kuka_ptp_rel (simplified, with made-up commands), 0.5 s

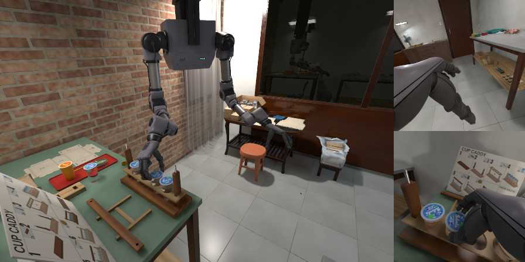R joints -5 1 93 -31 -50 77, 494 -332 917, 39 14 -91, 54 -84 10, 55, tips 15 11 124, 24 81 125, 5 80 125, -12 43 56, -28 40 50. L joints -14 10 88 -22 -22 69, 458 353 874, 44 -22 -87, -75 -62 -23, 96, tips 15 12 123, 26 -105 124, 5 -106 125, -16 -106 122, -40 -102 103. Torso joints 609. Base. Camera 1137 -369 1380, -86 31 -40, 35 94 -3

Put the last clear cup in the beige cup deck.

R: PTP_REL {A1 -4.52, A2 10.53, A3 7.49, A4 2.13, A5 -11.07, A6 13.93}
R: GRIP(82.1)
R: SET_thumb({thumb_x -0.1, thumb_y -10.5, thumb_z 0.1})
R: SET_index({index_x 1.7, index_y 12.1, index_z 0.1})
R: SET_middle({middle_x 0.0, middle_y 13.5, middle_z 0.1})
R: SET_ring({ring_x 0.1, ring_y -2.2, ring_z 9.6})
R: SET_little({little_x -0.2, little_y -1.2, little_z 7.0})
L: PTP_REL {A1 0.02, A2 0.04, A3 0.01, A4 0.06, A5 -0.02, A6 -0.03}
